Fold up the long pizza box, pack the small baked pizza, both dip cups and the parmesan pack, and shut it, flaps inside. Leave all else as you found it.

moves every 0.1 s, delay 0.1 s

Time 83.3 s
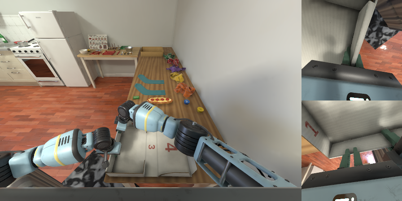C541 R452643337463593502497501400012e535584293 L448660305500600504400500503009e381592267 E500541

hold
hold
hold
R500520500
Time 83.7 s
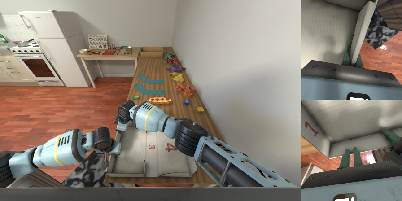C541 R452644337463593502497501400011e535584293 L448660304500600504400500503009e381592267 E500541

R500520499
R500521499 L502498500
R500522499 L503499500e501497504
L503498500
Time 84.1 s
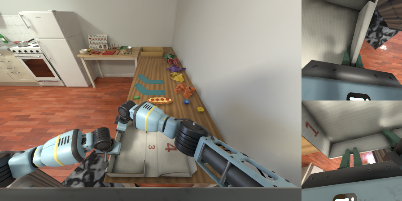C541 R452644337463593502497501400011e535584293 L448660304500600504400500503009e380592267 E500541

hold
hold
hold
hold
R500522499 L503498500500501500510
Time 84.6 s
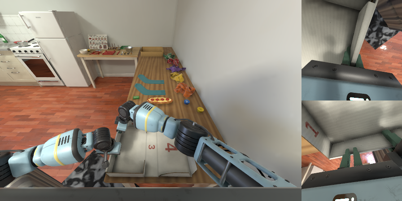C541 R452644337463593502497501400011e535585293 L448660304500600504400500503009e380591267 E500541

R500524499 L503499500500501500506
R501524499 L501499501
hold
R501524499499501496500 L501499501
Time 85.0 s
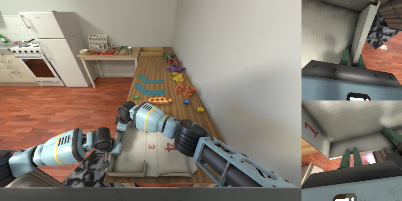C541 R452644337463593502497501400011e535585293 L448660305501600504400500503017e380591268 E500541

hold
hold
hold
hold
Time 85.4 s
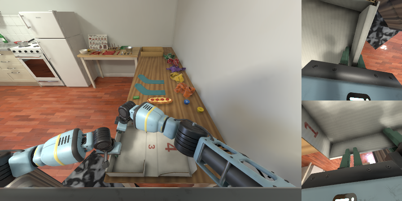C541 R452644337462593502497501400011e535585293 L448659304501600504400500503017e380591268 E500541

R501525499
R502526499
hold
hold
